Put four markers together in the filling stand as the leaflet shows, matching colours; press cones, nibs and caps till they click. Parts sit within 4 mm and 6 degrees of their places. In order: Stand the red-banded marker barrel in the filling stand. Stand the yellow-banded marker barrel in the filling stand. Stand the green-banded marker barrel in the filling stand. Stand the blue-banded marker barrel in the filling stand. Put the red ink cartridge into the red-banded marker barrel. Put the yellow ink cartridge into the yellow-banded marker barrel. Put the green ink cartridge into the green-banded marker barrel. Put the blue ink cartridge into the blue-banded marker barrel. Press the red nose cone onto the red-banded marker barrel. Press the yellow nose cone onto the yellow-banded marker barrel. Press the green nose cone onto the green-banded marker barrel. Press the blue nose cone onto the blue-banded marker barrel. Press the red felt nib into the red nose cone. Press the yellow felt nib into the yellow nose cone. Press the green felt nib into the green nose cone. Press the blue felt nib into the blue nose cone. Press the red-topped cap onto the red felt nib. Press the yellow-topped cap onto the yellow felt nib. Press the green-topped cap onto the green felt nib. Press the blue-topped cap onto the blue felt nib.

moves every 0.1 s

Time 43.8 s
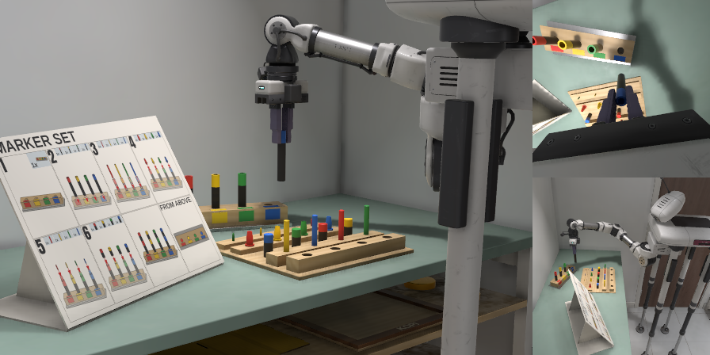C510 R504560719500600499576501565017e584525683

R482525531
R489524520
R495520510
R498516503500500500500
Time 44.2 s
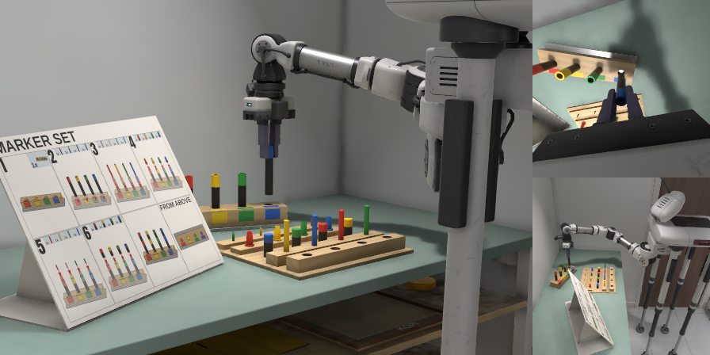C510 R499569728500600500576500565017e576530685

R499510500
R500506500
hold
hold
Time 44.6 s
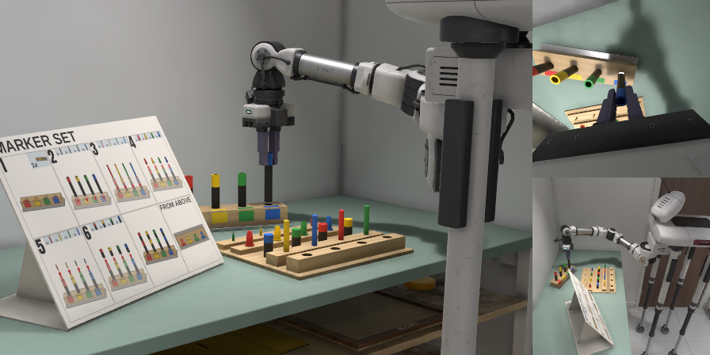C510 R499572728500600500576500565017e576531685

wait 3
R500501500
R500503499
R500505499
R500506500
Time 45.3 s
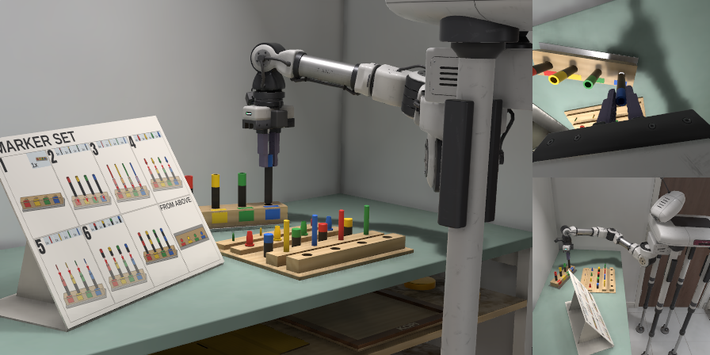C510 R499573728500600500576500565017e577532685

R500506500
R500505500
hold
hold
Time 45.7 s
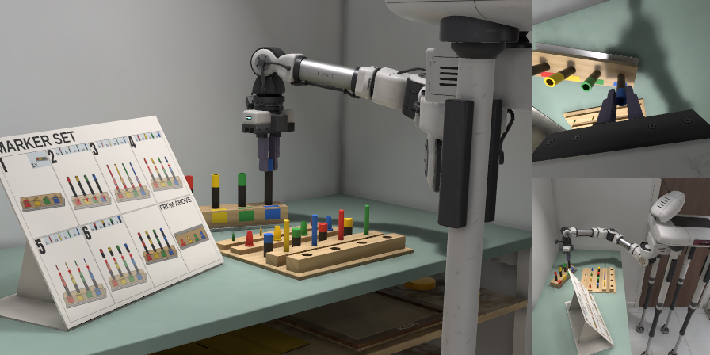C510 R499575728500600500576501565017e577533685

hold
R500507500
R500515500
R500517500
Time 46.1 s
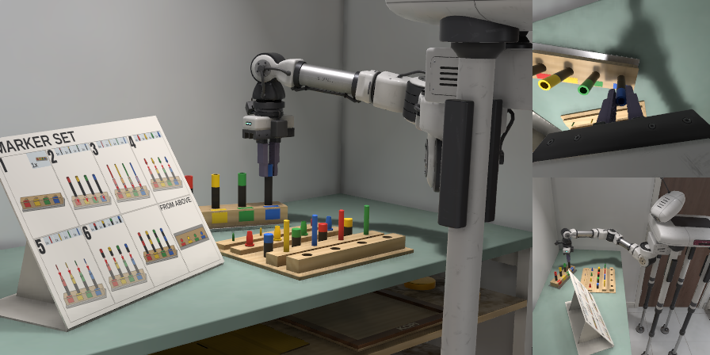C510 R499579728500600500576500565017e577534685

R500514500
R500509500
R500506500500500500517
R500502500
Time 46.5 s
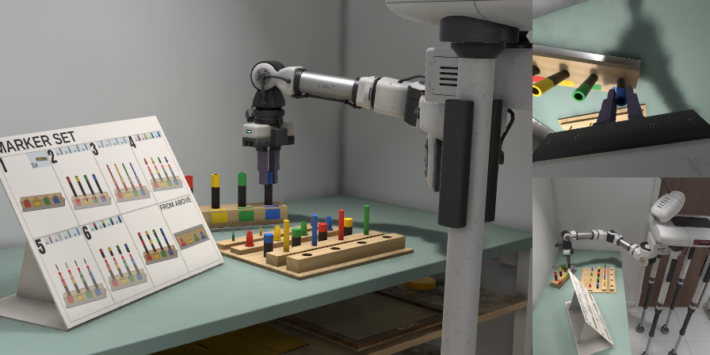C510 R499583728500600500576501565020e578536686

hold
hold
hold
hold
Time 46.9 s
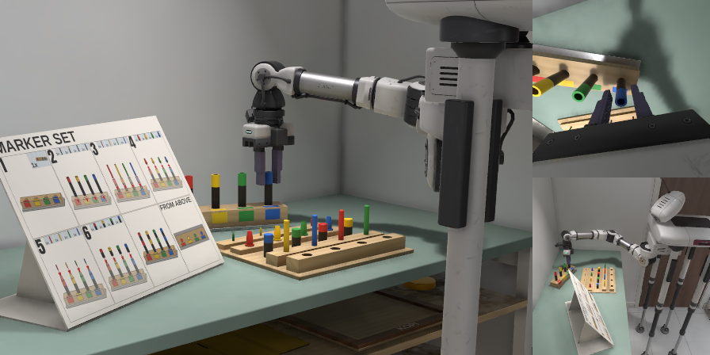C510 R499583728500600500576501565034e578536686

R500499500
hold
hold
hold
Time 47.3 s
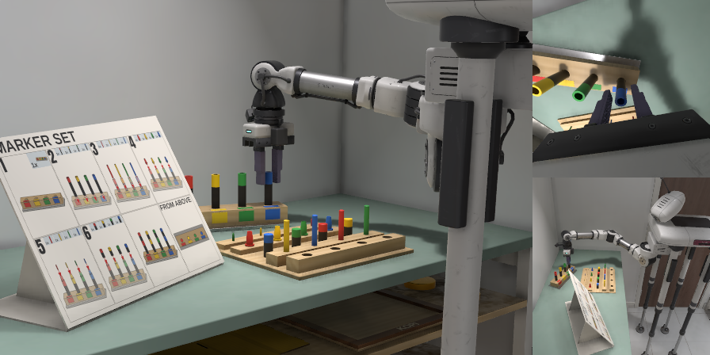C510 R499583728500600500576501565034e578536686

R500489500
R500479500
R500473500
R502475497
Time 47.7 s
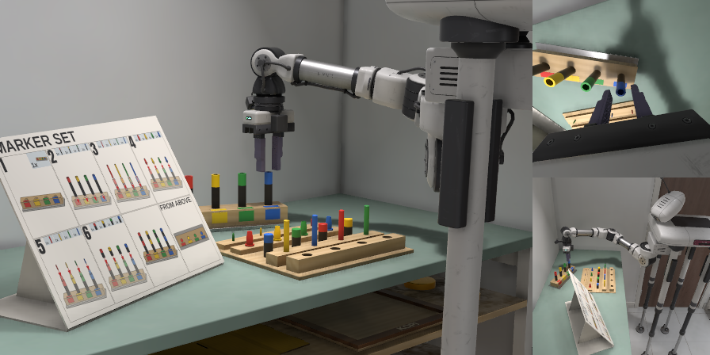C510 R499575728500600500576500565034e577533685

R510479481
R519484464500500500490
R525488455
R526493452
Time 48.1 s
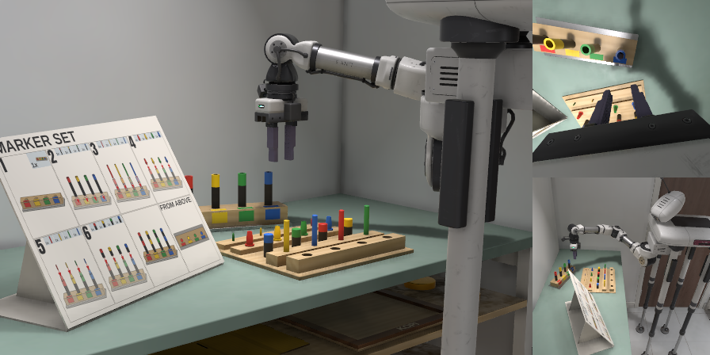C510 R507568713499600500576500565032e588529683

R526497451
R526499451e537495489
R526500451
R526502451
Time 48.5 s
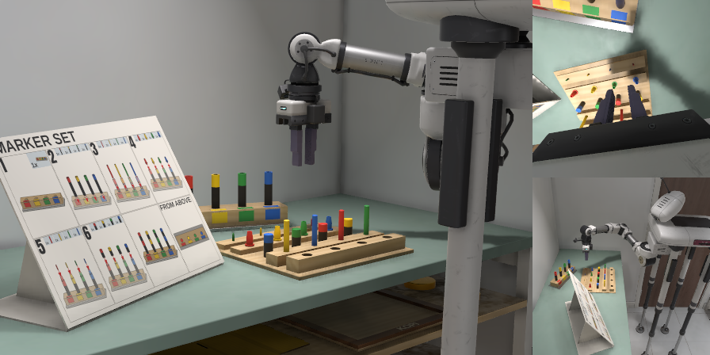C510 R516567695500600500576500565024e604527679

R526505451
R526507451
R525509451500500500500
R524512453
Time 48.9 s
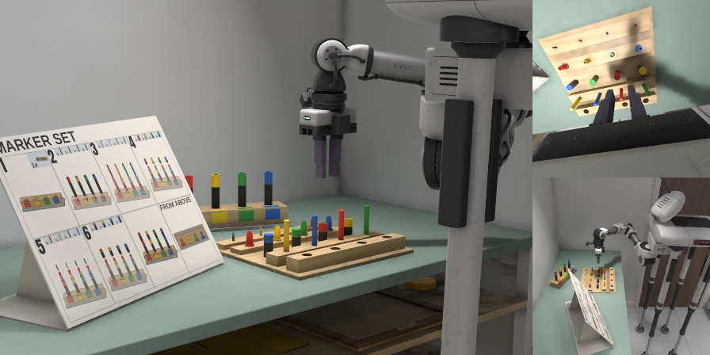C510 R527570674500600500576500565024e617528673

R520516462
R514519473
R507518486
R502515495
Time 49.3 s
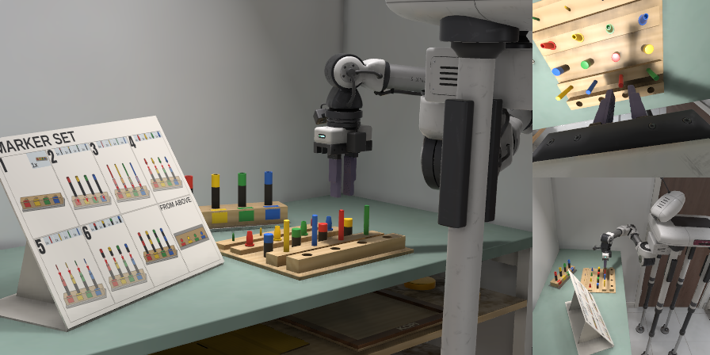C510 R533578662500600500576500565024e623531670

R500510499
R500506500
R500503500
hold
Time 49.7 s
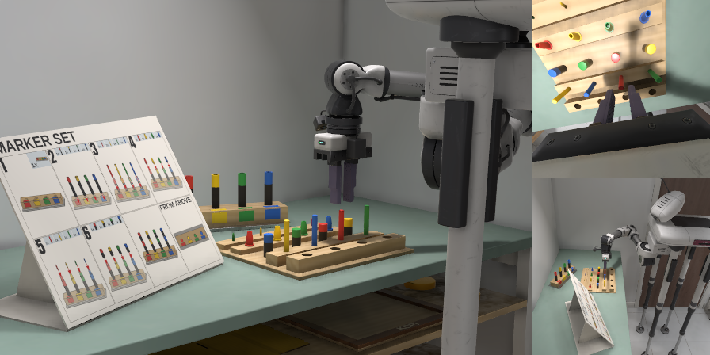C510 R533581662500600500576500565024e623533671

hold
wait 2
R500505500
R499511500
R499511500
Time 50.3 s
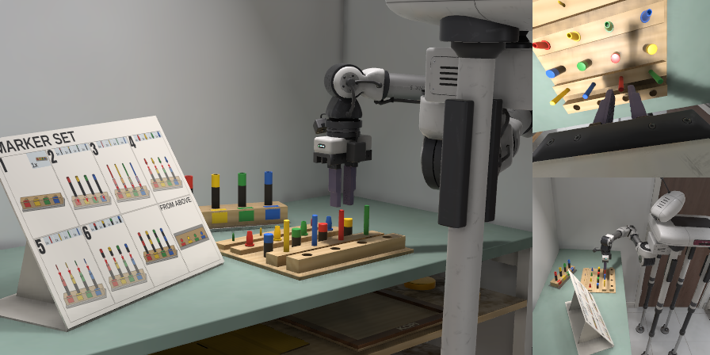C510 R533583662500600500576500565024e623534671

R500508500
R500505500
R500503500500500500484
R500502500
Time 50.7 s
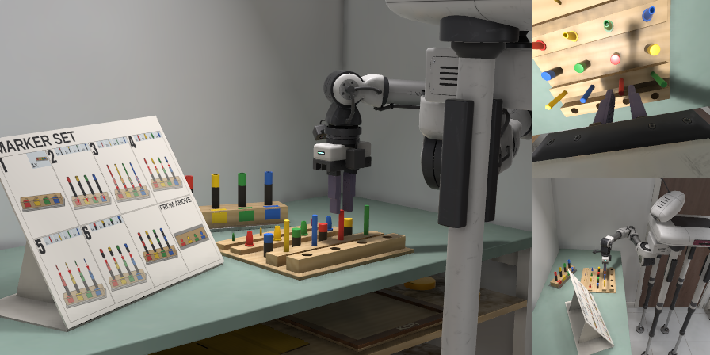C510 R533585662500600500576500565024e623535671

R500502500
hold
hold
hold
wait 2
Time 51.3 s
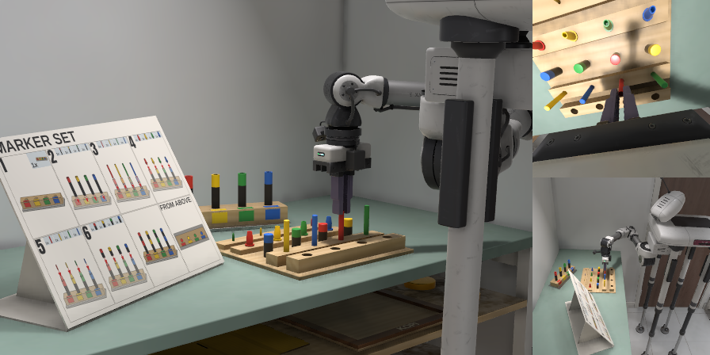C510 R533586662500600500576500565009e623535671

R500489500e500490498
R500478500e501485497
R500471500e499484497
R499470501e497488499
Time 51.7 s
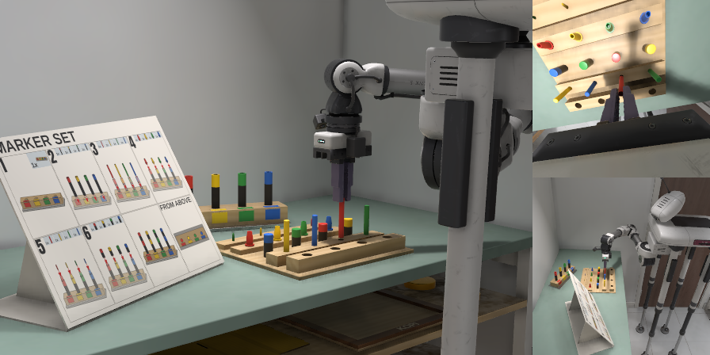C510 R533578662500600500576500565009e623531670

R491475507e489488504
R481482512
R477486515
R475486517
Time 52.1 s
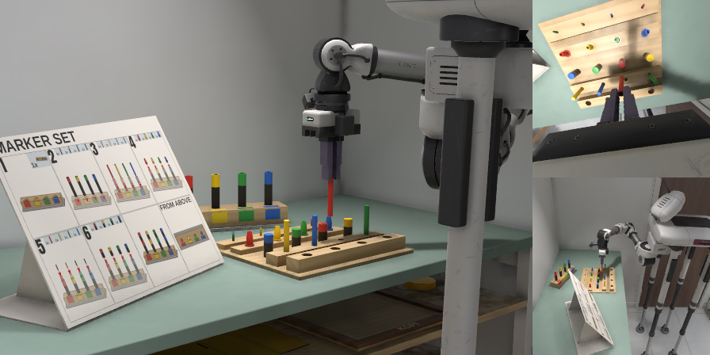C510 R527569667500600500576500565009e616526673

R469483521
R463481525
R459481527
R458483528500500500500
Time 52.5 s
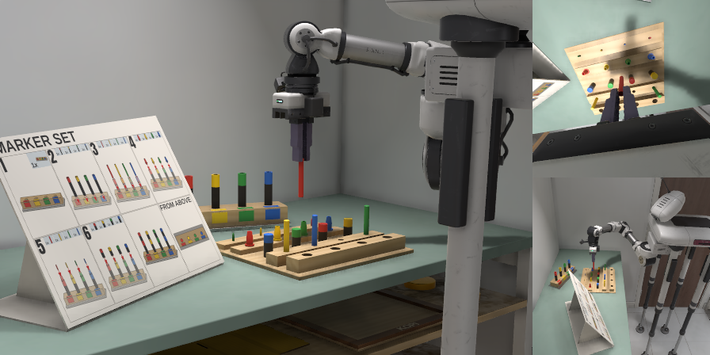C510 R512561677500600499576500565009e601521678

R457485529
R457486529
R457487529
R456488529
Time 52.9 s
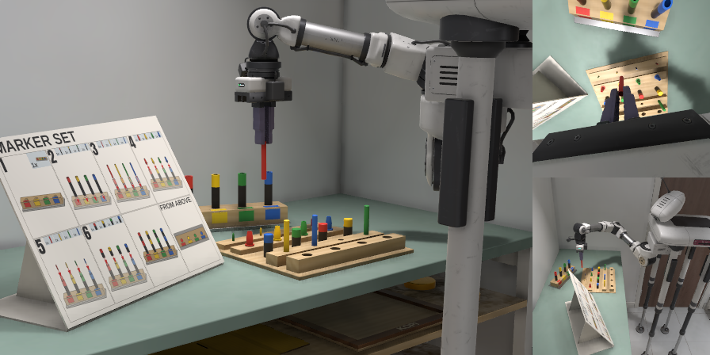C510 R494555689500600499576501565009e581519681

R456489529
R456491530
R456492530
R455494530
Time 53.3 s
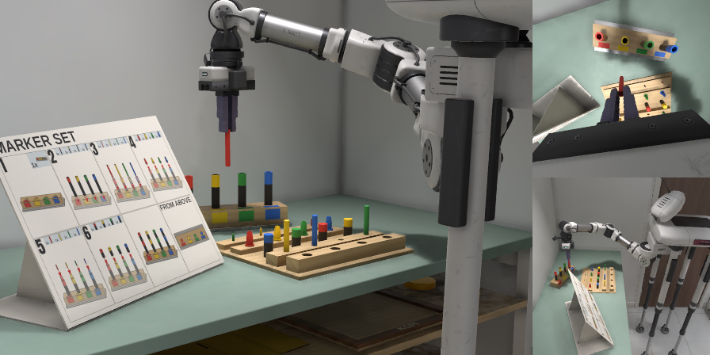C510 R475550701500600499576501565009e559518680

R455498529
R459502527500500500500
R470508521
R481513513
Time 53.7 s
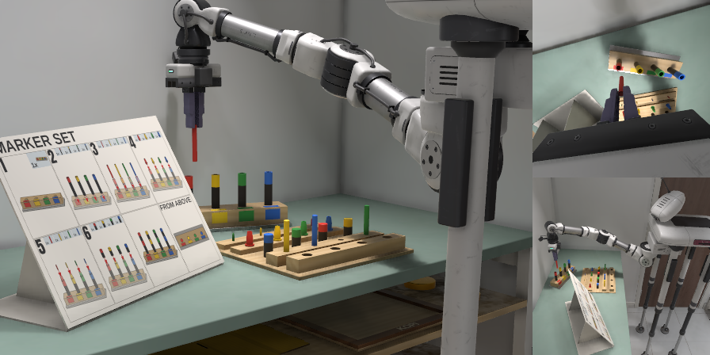C510 R460550711500600498576501565009e534519672

R491515507
R497514503
R500510501501500500500
R500505500
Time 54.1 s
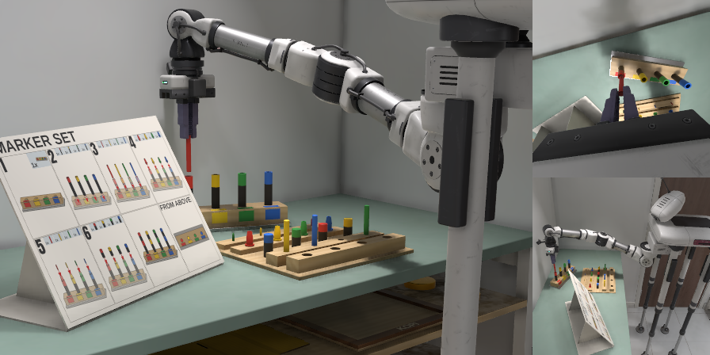C510 R456556714500600499576500565009e532522672

hold
hold
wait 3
R500501500
R500503500
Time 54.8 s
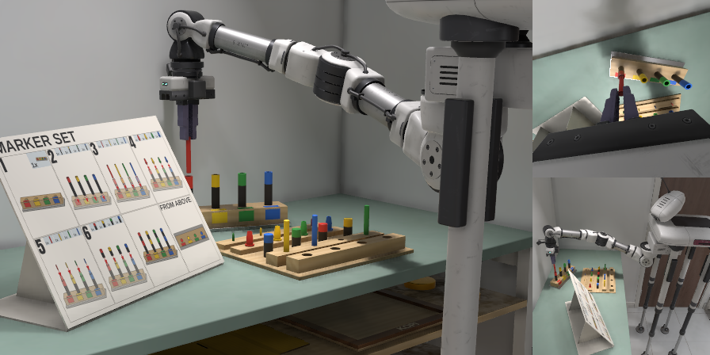C510 R456556714500600500576500565009e532522672

R500505500
R500506500
R500506500
R500505500
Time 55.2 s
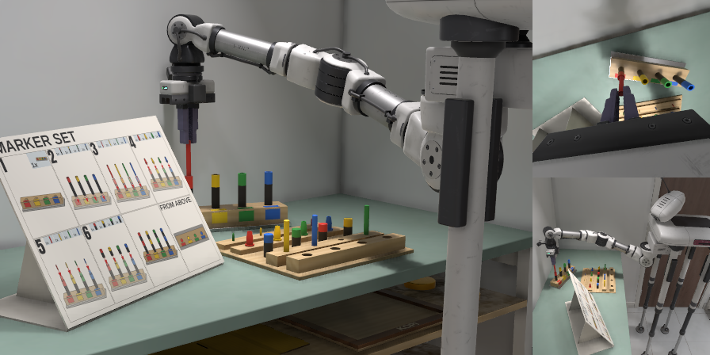C510 R456558714500600500576500565009e533523673

hold
hold
hold
R500509500
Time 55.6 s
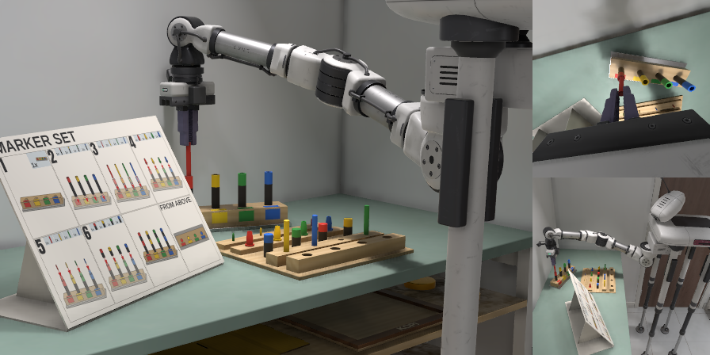C510 R456559714500600500576500565009e533524673

R500519500
R500526500
R500526500
R500524500
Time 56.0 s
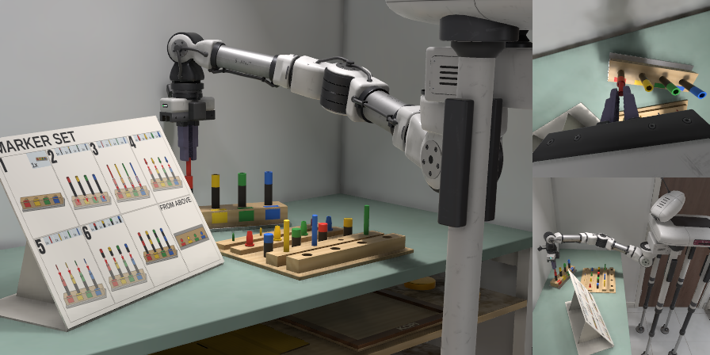C510 R456569714500600500576500565009e536528676

R500520500
R500514500
R500508500500500500515
hold
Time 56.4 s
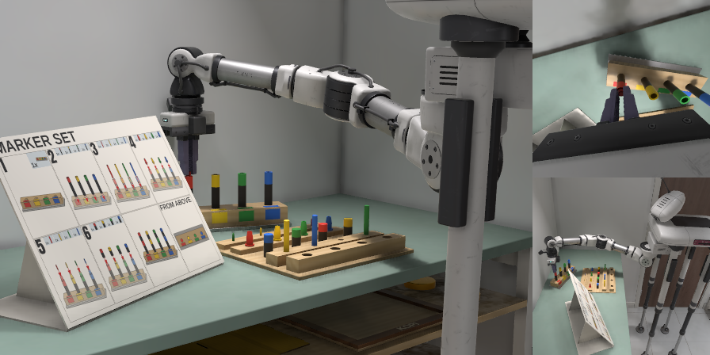C510 R456575714500600500576500565009e537531677

R500500500
hold
hold
hold
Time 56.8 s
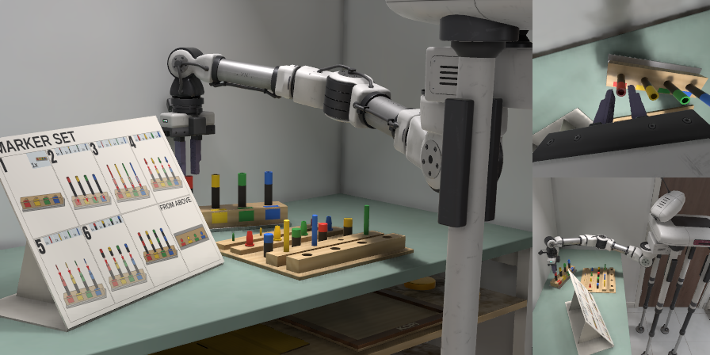C510 R456575714500600500576500565024e537531677

hold
hold
hold
R500492500
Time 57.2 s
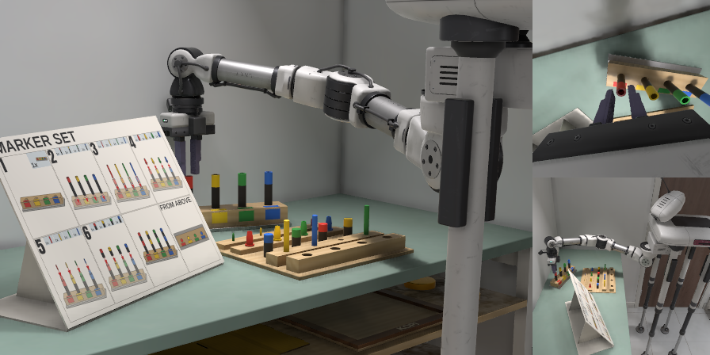C510 R456575714500600500576500565024e537531677

R501485498
R508482488
R517484476
R525488466
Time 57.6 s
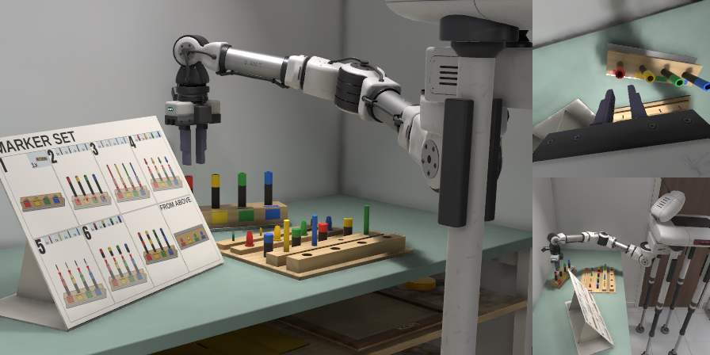C510 R459569709500600500576500565024e543528678

R529491460e544488510
R530495457
R530497456
R530499456
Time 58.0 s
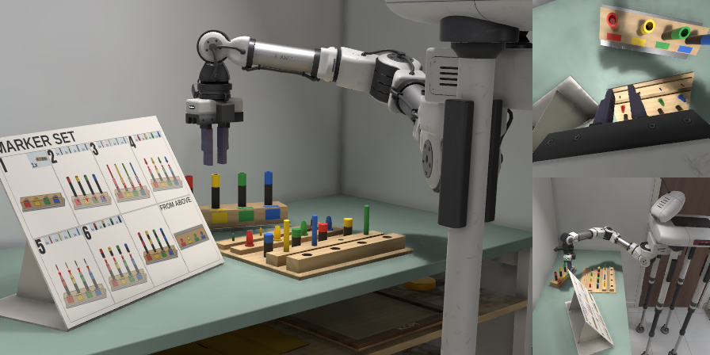C510 R473566689500600500576500565024e560523682

R531500456
R531501456
R530502456500500500500
R530503456
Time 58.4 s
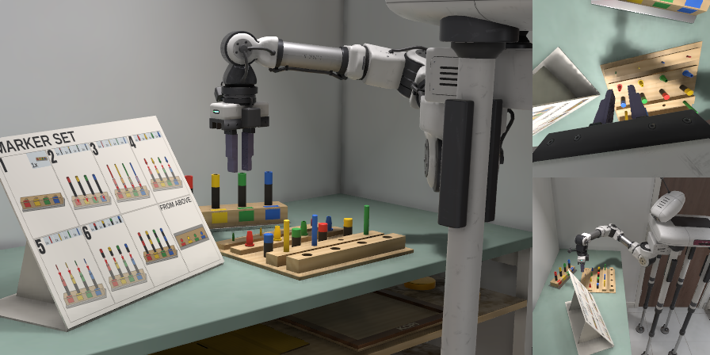C510 R486567670500600501576500565024e574522682

R530505456
R530506456
R529507456
R529510457
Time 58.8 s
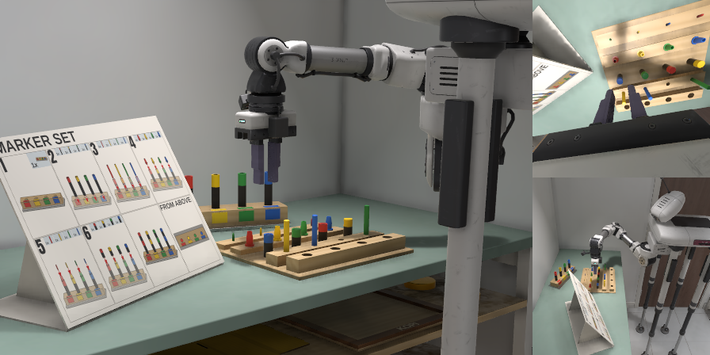C510 R499570652500600501576500565024e583521682

R527513460
R521516468e510500499
R514517479
R507516490
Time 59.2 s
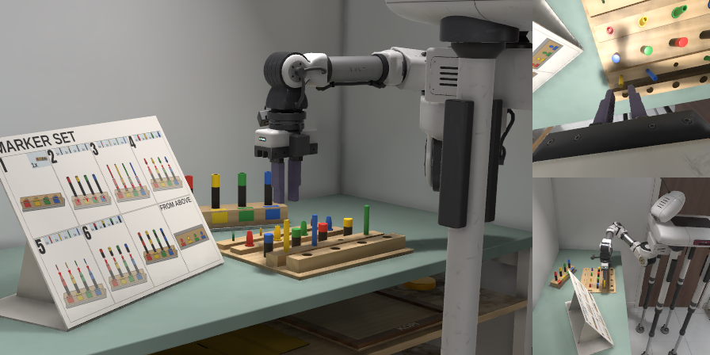C510 R506576640500600500576500565024e587521681

R502514496
R500509499
R499505500
hold
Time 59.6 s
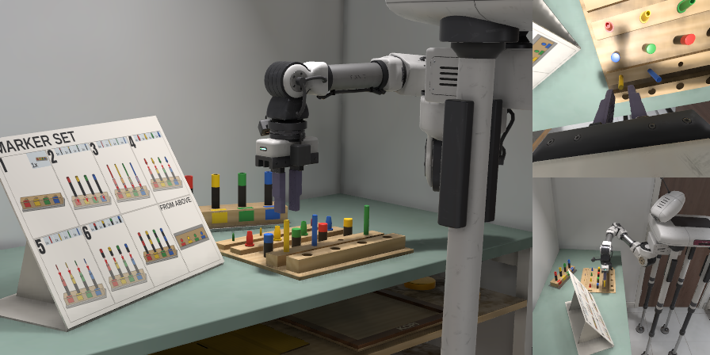C510 R507580640500600500576500565024e587523682

R500501500
hold
hold
R500506500
R499511500
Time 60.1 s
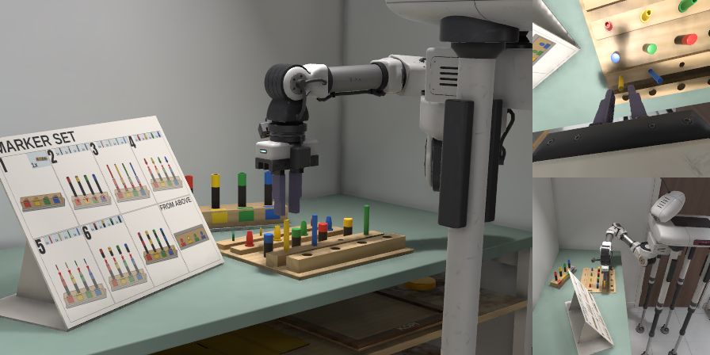C510 R507581640500600500576500565024e587523682

R499511500
R500508500
R500505500
R500503500500500500484
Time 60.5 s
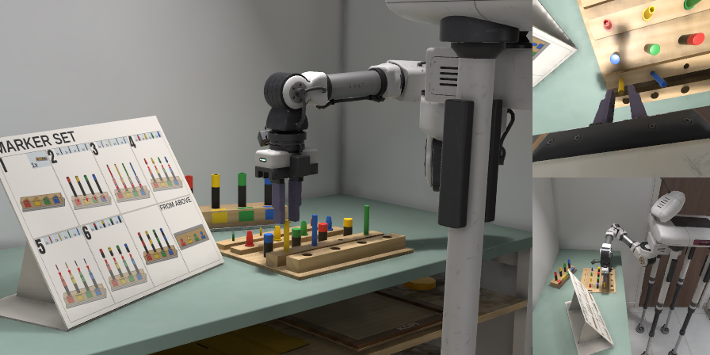C510 R507585640500600500576500565024e586525682

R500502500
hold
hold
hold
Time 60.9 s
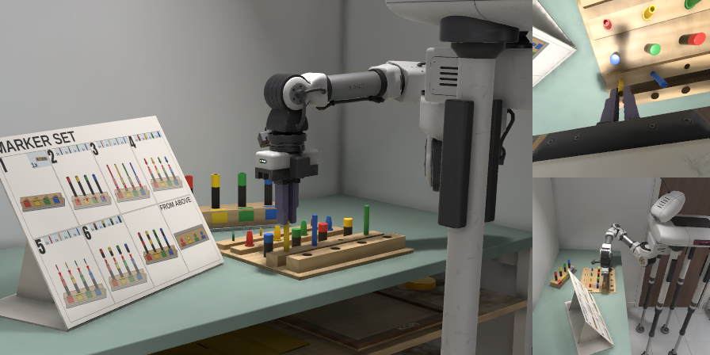C510 R507586640500600500576500565009e586525683

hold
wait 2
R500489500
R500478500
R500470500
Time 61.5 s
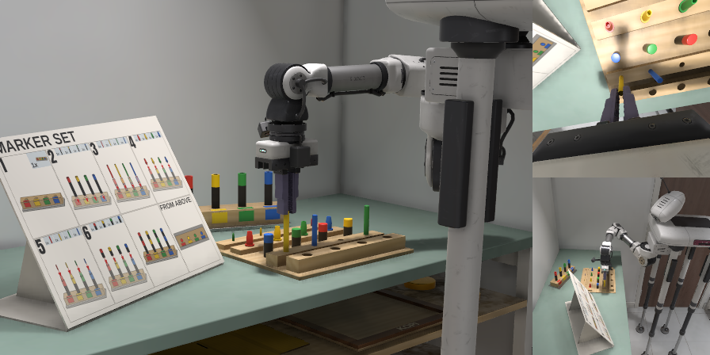C510 R507581640500600500576500565009e587523682

R499468503
R495473512
R491481522
R488485528
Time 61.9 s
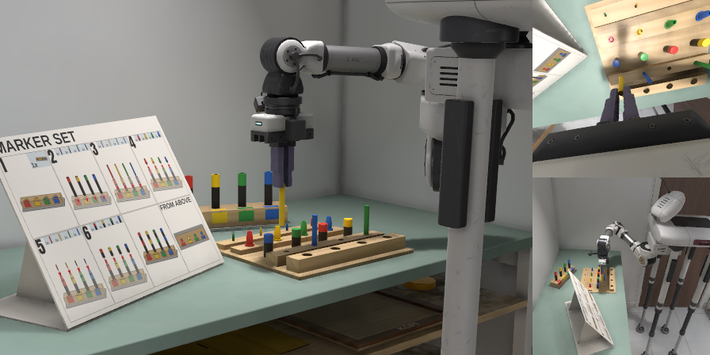C510 R504569646500600499576500565009e587520681

R486485530
R483483536
R481481543e491496500
R479481547e488495500
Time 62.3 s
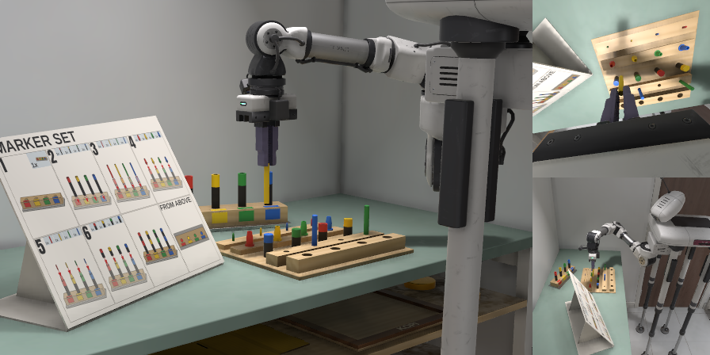C510 R497561662500600499576500565009e584519681

R478482548e484496500
R477484548e481497500
R477486549
R478487549
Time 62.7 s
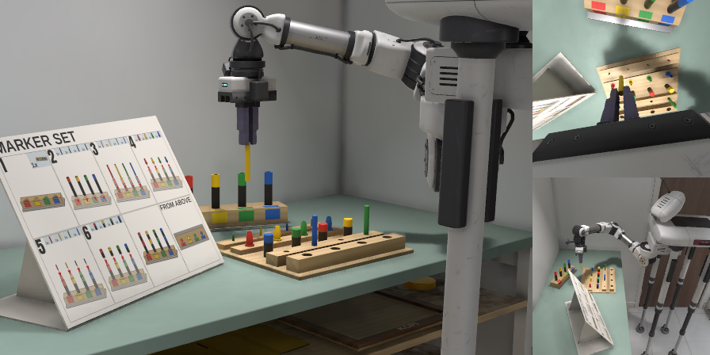C510 R488555680500600499576500565009e576518681

R477488550
R477490550500500501500
R476492550
R477495550
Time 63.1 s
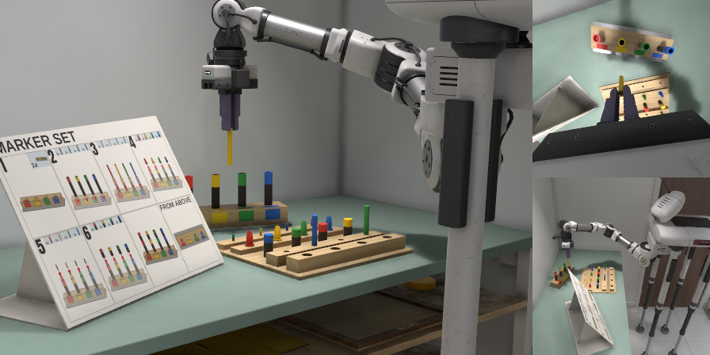C510 R477550704500600499576501565009e563518680

R477498547501500500500
R482506537
R488512525
R494515513
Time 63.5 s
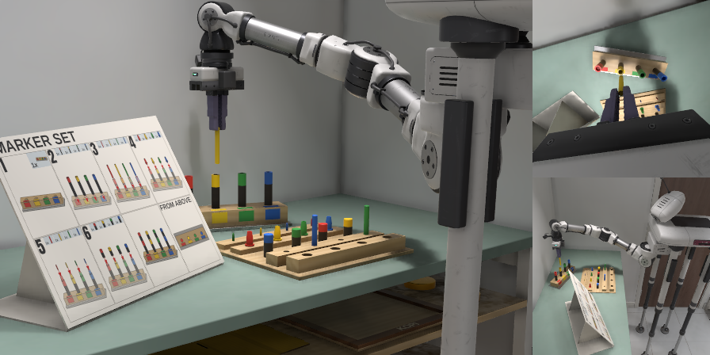C510 R471552718500600499576501565009e548520678

R497514504
R499511500
R500506500
R500502500
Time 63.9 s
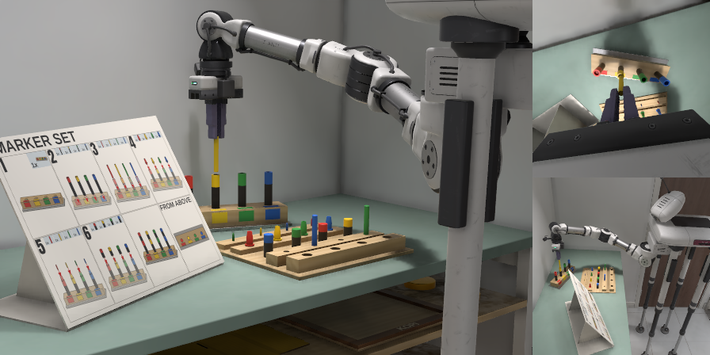C510 R471556719500600500576501565009e548522679

hold
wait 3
R500501500
R499503499
R499504499
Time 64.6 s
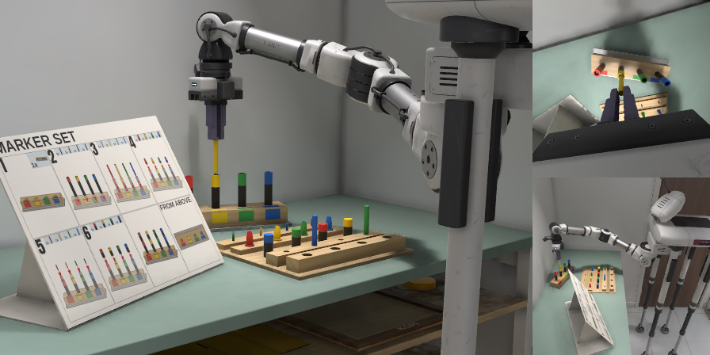C510 R470557718500600500576501565009e548523679

R499505500
R500506500
R500505500
hold
